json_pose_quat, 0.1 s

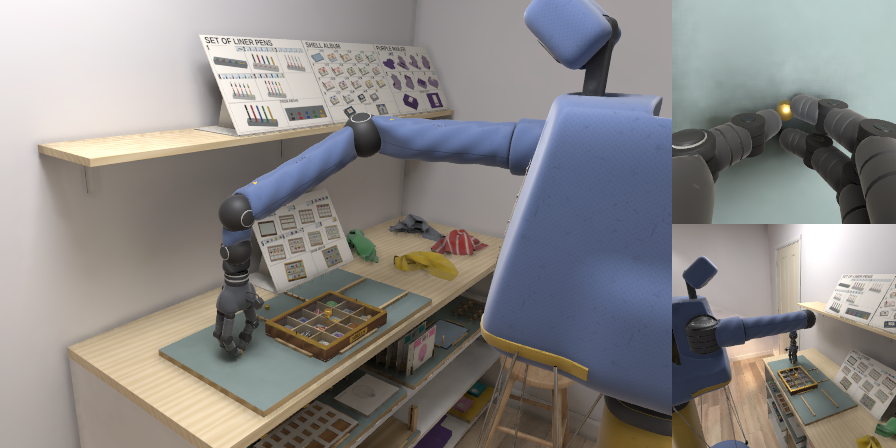R 773 176 42, 0 1 -100, 11 99 1, 2, tips 0 -14 177, 15 15 179, -15 7 177. Base. Camera -80 1105 772, 50 -81 -30, -85 -53 3
{"arm": {"position": [0.773, 0.176, 0.042], "rotation": [0.002, 0.055, 0.998, 0.003], "gripper": 0.002, "thumb": [0.000, -0.014, 0.177], "index": [0.015, 0.015, 0.179], "middle": [-0.015, 0.007, 0.177]}, "base": [0.000, 0.000, 0.000]}

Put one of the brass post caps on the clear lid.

{"arm": {"position": [0.774, 0.176, 0.049], "gripper": 0.000, "thumb": [0.000, -0.009, 0.175], "index": [0.015, 0.008, 0.176]}}
